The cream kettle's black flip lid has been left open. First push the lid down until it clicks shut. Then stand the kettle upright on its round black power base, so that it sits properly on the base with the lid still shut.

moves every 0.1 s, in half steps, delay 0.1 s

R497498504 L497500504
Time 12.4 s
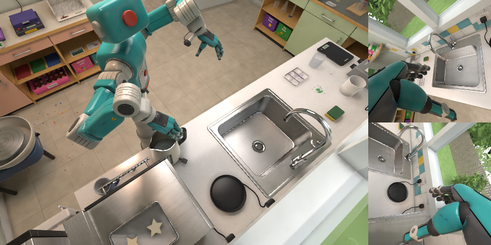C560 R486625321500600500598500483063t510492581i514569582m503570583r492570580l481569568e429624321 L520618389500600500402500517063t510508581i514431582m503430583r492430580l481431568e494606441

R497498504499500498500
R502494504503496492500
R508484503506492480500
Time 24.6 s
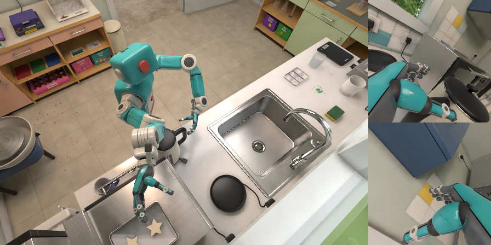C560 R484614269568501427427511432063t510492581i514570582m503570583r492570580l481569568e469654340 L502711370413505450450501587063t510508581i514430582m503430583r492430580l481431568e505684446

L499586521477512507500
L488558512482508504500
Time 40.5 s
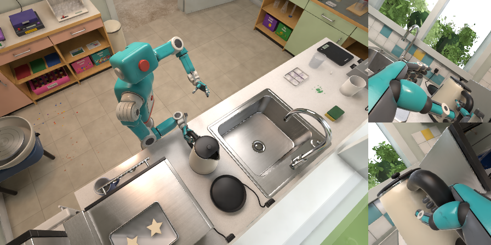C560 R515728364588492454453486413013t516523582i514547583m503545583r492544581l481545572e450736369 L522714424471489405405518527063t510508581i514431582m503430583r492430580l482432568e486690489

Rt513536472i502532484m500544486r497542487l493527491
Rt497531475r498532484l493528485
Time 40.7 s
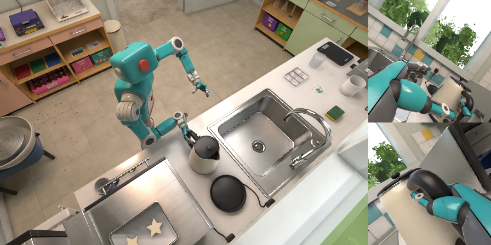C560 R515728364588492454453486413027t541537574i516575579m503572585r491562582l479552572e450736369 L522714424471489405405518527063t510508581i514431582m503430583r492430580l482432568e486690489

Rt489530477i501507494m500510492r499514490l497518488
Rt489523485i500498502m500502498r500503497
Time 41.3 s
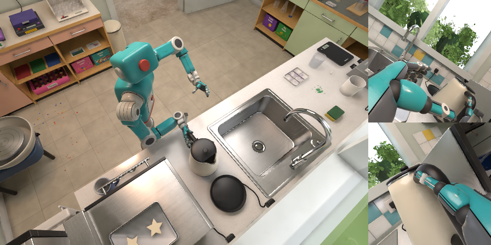C560 R515728364589493454454485413015t554544563i515562579m503575583r489581575l474576561e450736369 L522714424471489405405518527063t510508581i514431582m503430583r492430580l482432568e486690489

Rt474504500i500491476m500482464r500470460l508464470
Rt485506494i499498487l505489473
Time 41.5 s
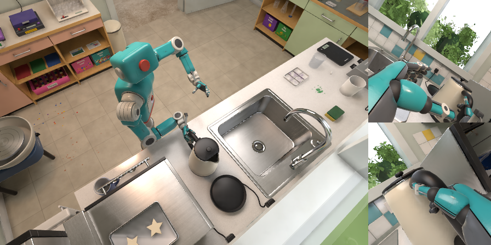C560 R515728364589493454454485413000t538539572i514529555m503528559r493530565l480535564e450736368 L522714423471489405405518527063t510508581i514431582m503430583r492430580l482432568e486690489

Rt494501498i500500489m500501491r500501490l502500487
R496500502t498499499i500501490m500503493r500503491l501501490
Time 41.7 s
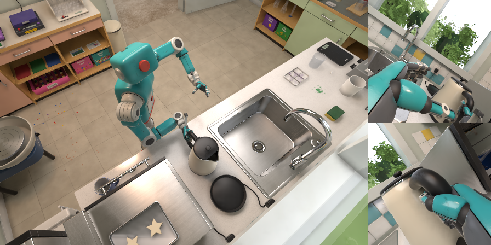C560 R515728363588493454453486413000t524544568i514527550m503525549r493523547l485524546e450736369 L522714423471489405405518527063t510508581i514431582m503430583r492430580l482432568e486690489

Rt500499500i500502489m500503492r500503491l501502489
R498492501497500499500i500503489r500504490
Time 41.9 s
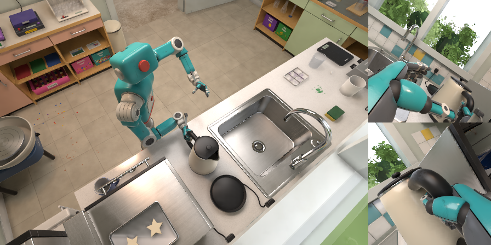C560 R515728363588493454453486413000t522544567i514526549m504525549r493522546l484523545e450736369 L522714423471489405405518527063t510508581i514431582m503430583r492430580l482432568e486690489

R498478501494500496500m500504492r500505491l501503488
R496466502490498494500i500504489m500504491r500506491l501504488
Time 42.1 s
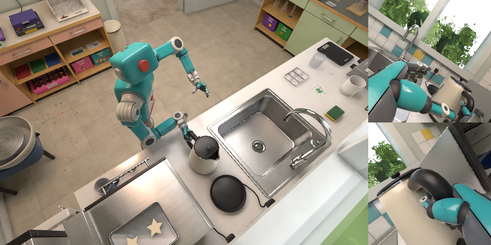C560 R515728363588493453453486413000t523543567i514526549m503525548r493522545l484522545e450736369 L522714423471489405405518527063t510508581i514431582m503430583r492430580l482432568e486690489

R496458502489498494500i500505489m500505491r500506490l500506487e511494486
R496454500i499505487m500505490r500507490e516494486
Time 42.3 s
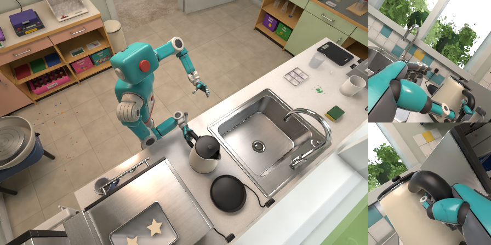C560 R515725363588491454453485413000t523543567i514526549m503524548r493522545l485521544e450736368 L523714423471489405405517527063t510508581i514431582m503430583r492430580l482432568e486690489

R497448499m500506490r500508489l500507487
R497458499m500506490
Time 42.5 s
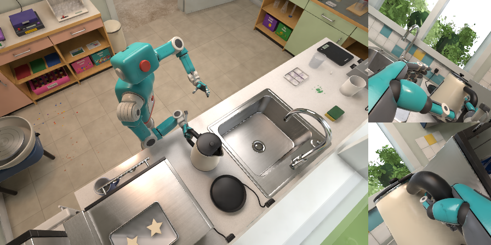C560 R515721364588490454453483413000t523543567i513526549m503524547r494521545l485521543e451736367 L522714424471489405405518527063t510508581i514431582m503430583r492430580l482432568e486690489

R497474499i500505486m500507489l501507487
Rr500508489
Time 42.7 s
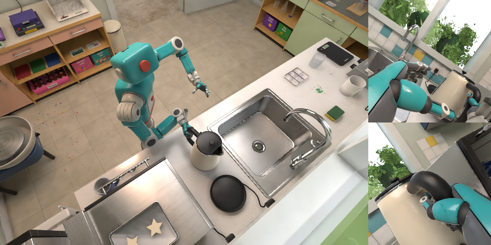C560 R515717364588490454453483413000t523543567i513526549m503524547r494521544l485521543e452736367 L522714423471489405405518527063t510508581i514431582m503430583r492430580l482432568e486690489

Ri500505487
Ri500505486l500508487
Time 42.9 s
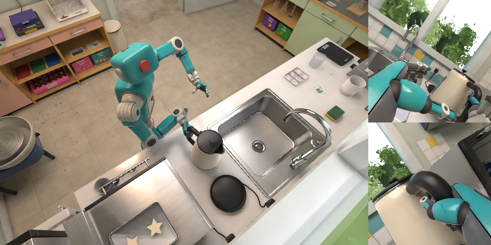C560 R515716364588490454453483413000t523543567i513526548m503523547r494521544l486520543e452736367 L522714423471489405405518527063t510508581i514431582m503430583r492430580l482432568e486690489

R498494496i500505487m501507489
R509492478
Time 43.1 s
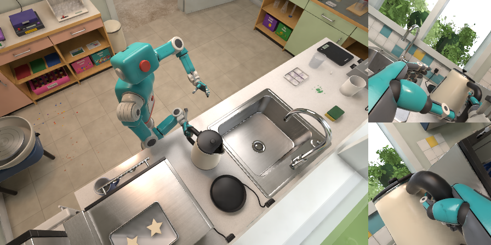C560 R515716364588490454453483413000t523543567i513525548m503523547r494521544l486520543e452736367 L522714423471489405405518527063t510508581i514431582m503430583r492430580l482432568e486690489

R522488457494502496500i500505486l500508486
R534486435494504496500
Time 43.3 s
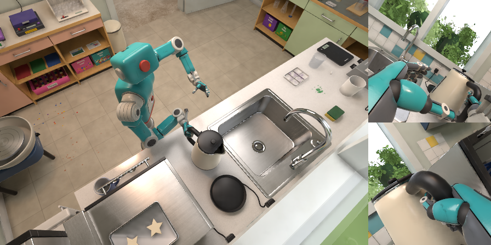C560 R516716362588490454453483413000t523543567i513525548m504523546r494521544l486520543e452735366 L522714424471489405405518527063t510508581i514431582m503430583r492430580l482432568e486690489

R542486420494506496500
R545486412494506496500i499505486r499509489
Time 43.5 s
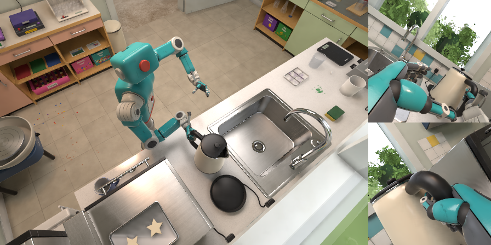C560 R520716356588490453452483414000t523543567i513525548m504523546r494520543l486519542e454734363 L522714424471489405405518527063t510508581i514431582m503430583r492430580l482432568e486690489

R545486412496506495500m499508490
R545490412496508495500l500509488e540468468
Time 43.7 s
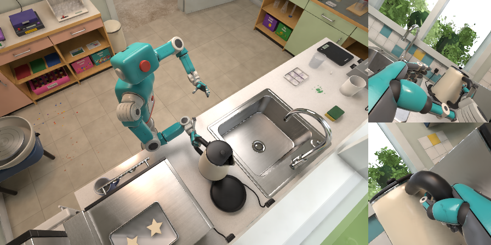C560 R525715347587489452450482415000t523543567i513525548m504523546r494520543l486519541e457732360 L522714423471489405405518527063t510508581i514431582m503430583r492430580l482432568e486690489

R545494412495508498500i500505486e544464471
R540498421495506498500
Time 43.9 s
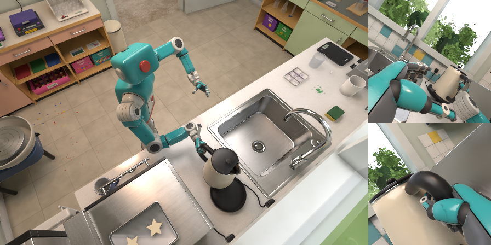C560 R531715338586489450448482416000t523543567i513525548m504523546r494520543l487519541e461730357 L522714423471489405405518527063t510508581i514431582m503430583r492430580l482432568e486690489

R532502432496504497500
R524504449496504497500
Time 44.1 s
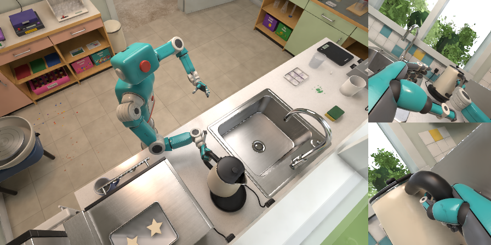C560 R536715329585489448447482417000t523543567i513525548m503523546r494520543l487519541e465726354 L522714423471489405405518527063t510508581i514431582m503430583r492430580l482432568e486690489

R517504461r499509490
R511504473495504498500
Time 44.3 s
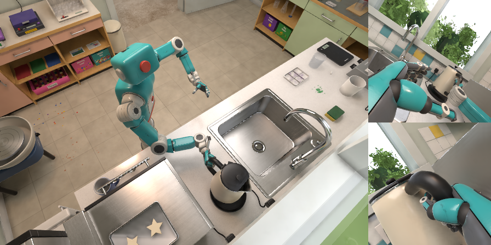C560 R539717323584489447446482418000t523543567i513525548m503523546r494520543l487519541e468724354 L522714423471489405405518527063t510508581i514431582m503430583r492430580l482432568e485690489

R508502479
R502496490l500509489
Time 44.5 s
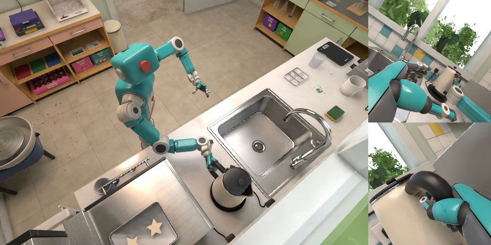C560 R541718319583489446445482419000t523543567i513525548m503523546r494520543l487519541e470722354 L522714423471489405405518527063t510508581i514431582m503430583r492430580l482432568e485690490

R496492497
hold
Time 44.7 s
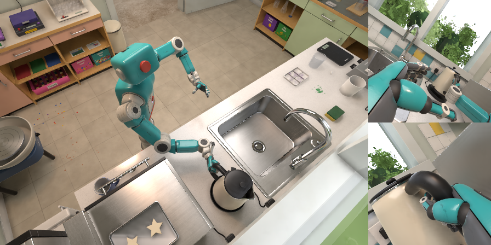C560 R542719318583490446445482419000t523543567i513525548m503523546r494520543l487519542e472721354 L522714423471489405405518527063t510508581i514431582m503430583r492430580l482432568e485690490

hold
Rl501509489
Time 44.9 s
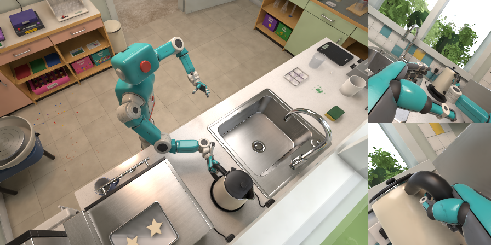C560 R543719317583490446445482419000t523543567i513525548m503523546r494520543l487519542e472721354 L522714423471489405405518527063t510508581i514431582m503430583r492430580l482432568e485690490

R493492503493500494500
Rr500509491
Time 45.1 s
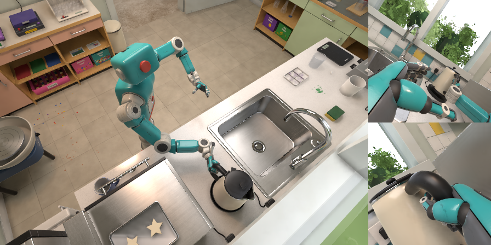C560 R542719317583490445444482419000t523543567i513525548m503523546r494520543l487519542e472721354 L522714423471489405405518527063t510508581i514431582m503430583r492430580l482432568e485690490

R494496507
R494502511496502497500m501508490
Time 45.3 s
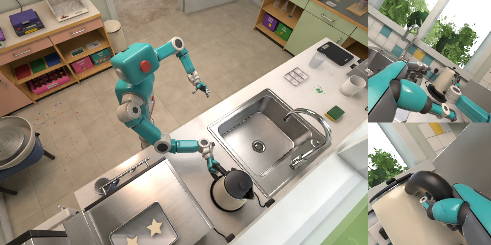C560 R542719317583489446444482419000t523543567i513525548m503523546r494520543l487520542e472721354 L522714423471489405405518527063t510508581i514431582m503430583r492430580l482432568e485690490

R494506511i499505486
R494508510496500497500
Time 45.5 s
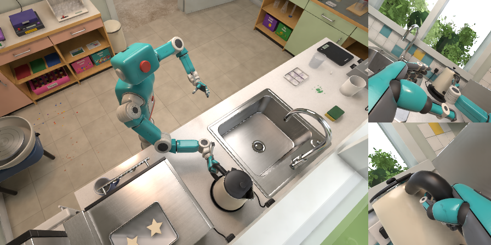C560 R543720318583489445444482419000t523543567i513525548m504523546r494520543l487520542e472721355 L522714423471489405405518527063t510508581i514431582m503430583r492430580l482432568e485690489

R494510505r499509490l501508489
R493510503l500509489
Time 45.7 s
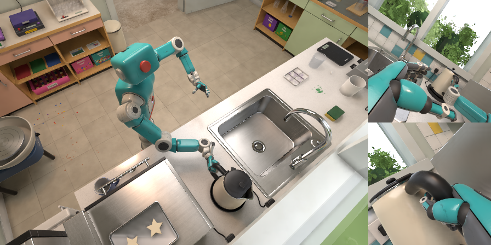C560 R543722319583490445444482419000t523543567i513525548m504523546r494520543l487520542e473721356 L522714423471489405405518527063t510508581i514431582m503430583r492430580l482432568e485690489

Rm499508491
R491496504
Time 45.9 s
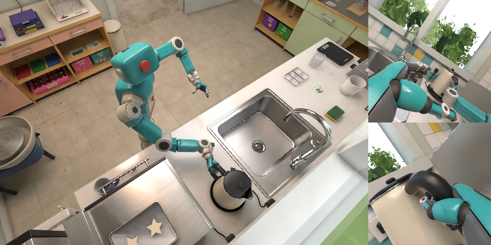C560 R543724319583490445444482419000t523543567i513525548m504523546r494520543l487520542e474720356 L522714423471489405405518527063t510508581i514431582m503430583r492430580l482432568e485690490

hold
hold
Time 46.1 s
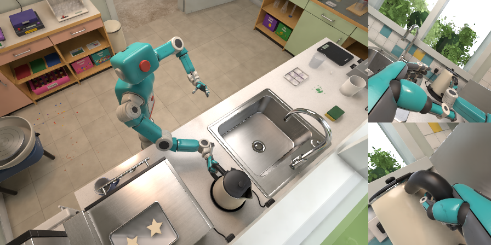C560 R543724319583489445444482419000t523543567i513525547m504523546r494520543l487520543e474720357 L522714423471489405405518527063t510508581i514431582m503430583r492430580l482432568e486690489

Ri500505486l499508489
R494498501500500500500t499500501i500501498m500501498r499502497l499503496
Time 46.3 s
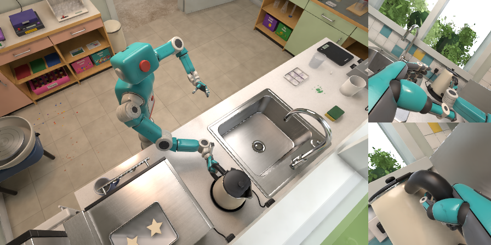C560 R543724319583489445444482419000t523543567i513525547m504523546r494520543l487520543e474720357 L522714423471489405405518527063t510508581i514431582m503430583r492430580l482432568e486690489

Rt499493506i500499511m500500502r499501500
Rt496478514i501510529m500508520r499502511l500501501
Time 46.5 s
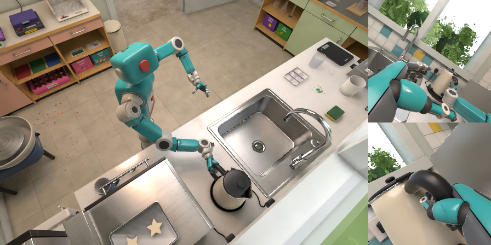C560 R543724319583490445444483419000t523542568i513525548m504523547r494520544l486520543e474720357 L522714423471489405405518527063t510508581i514431582m503430583r492430580l482432568e486690489

Rt493462514i501534533m499527532r498520531l498507518
Rt492462508i502543521m498540529r497543533l496528527
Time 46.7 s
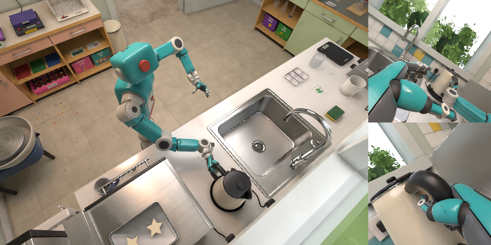C560 R543724319583490445444483419000t523534575i513525562m505523553r493520548l485520546e474720357 L522714424471489405405518527063t510508581i514431582m503430583r492430580l482432568e486690489

Rt491471500i500533504m498535515r499543522l492543519
Rt493484498m501518503r500527505l498537505
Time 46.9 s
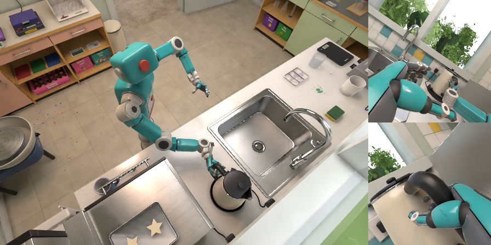C560 R542724319583490445444482419032t517508584i515555584m502546580r492539576l483528564e474720357 L522714424471489405405518527063t510508581i514431582m503430583r492430580l482432568e486690489

Ri499505499m501511500r501511499l503521496
R495498498r500507498
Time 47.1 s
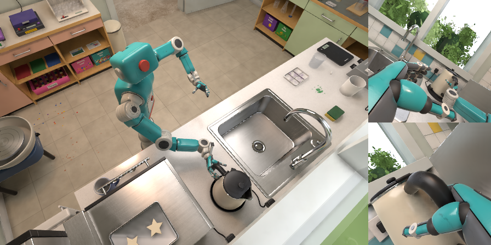C560 R542724319583490445444482419061t512495582i514568582m502563583r492564582l479560571e474720357 L522714424471489405405518527063t510508581i514431582m503430583r492430580l482432568e486690489

Rl501503498
R480498509l501503499
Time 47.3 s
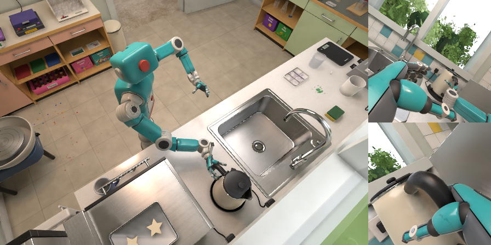C560 R542724319583490445444482419063t511493581i514570582m503569583r492568581l481566569e474720357 L522714424471489405405518527063t510508581i514431582m503430583r492430580l482432568e486690489

R457498527
R435494540e438542485
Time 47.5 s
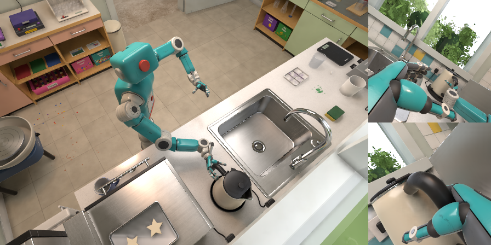C560 R541724320583490445444482419063t510492581i514570582m503570583r492570580l481567568e472721356 L522714424471489405405518527063t510508581i514431582m503430583r492430580l482432568e486690489

R422490546
R417482550
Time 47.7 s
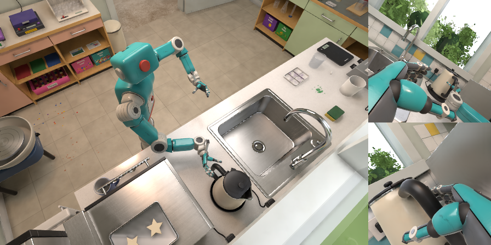C560 R535724324583490445444482419063t510492581i514570582m503570583r492571580l482569567e465726355 L522714424471489405405518527063t510508581i514431582m503430583r492430580l482432568e486690489

R416470553
R439472540
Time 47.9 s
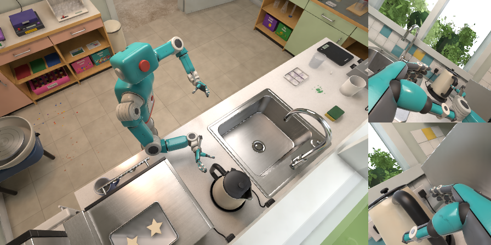C560 R527722329583490445444482419063t510492581i514570582m503570583r492571580l482569567e458730354 L522714424471489405405518527063t510508581i514431582m503430583r492430580l482432568e486690489

R471486518
hold
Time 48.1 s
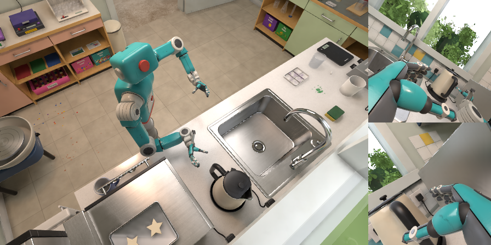C560 R520719334583490445444482419063t510492581i514570582m503570583r492571580l482569567e452732354 L522714424471489405405518527063t510508581i514431582m503430583r492430580l482432568e486690489

hold
hold
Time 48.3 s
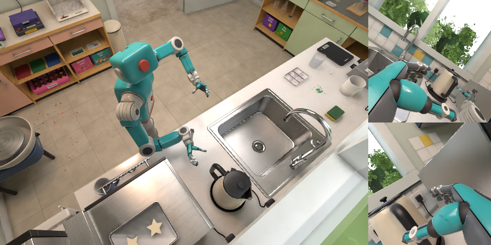C560 R519719335583490445444482419063t510492581i514570582m503570583r492571580l482569567e452732354 L522714424471489405405518527063t510508581i514431582m503430583r492430580l482432568e486690489

hold
hold
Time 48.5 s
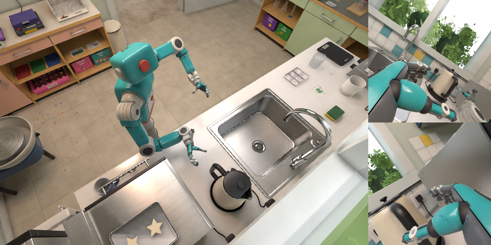C560 R519719334583490445444482419063t510492581i514570582m503570583r492571580l482569567e452732354 L522714423471489405405518527063t510508581i514431582m503430583r492430580l482432568e486690489

hold
hold
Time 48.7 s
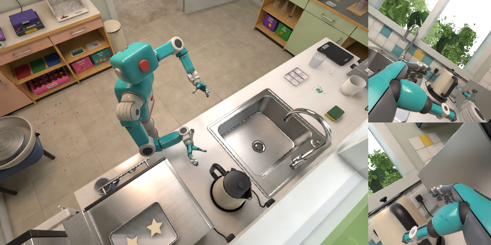C560 R519719334583489445444482419063t510492581i514570582m503570583r492571580l482569567e452732354 L522714424471489405405518527063t510508581i514431582m503430583r492430580l482432568e486690489

hold
hold
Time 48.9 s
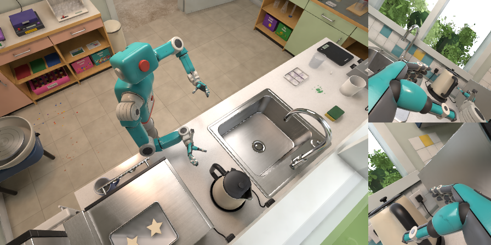C560 R519719334583489445444482419063t510492581i514570582m503570583r492571580l482569567e452732354 L522714424471489405405518527063t510508581i514431582m503430583r492430580l482432568e486690489

hold
hold
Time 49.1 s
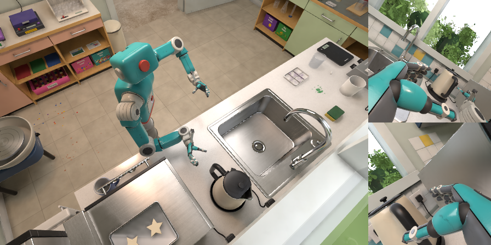C560 R519719334583489445444482419063t510492581i514570582m503570583r492571580l482569567e452732354 L522714424471489405405518527063t510508581i514431582m503430583r492430580l482432568e486690489

done
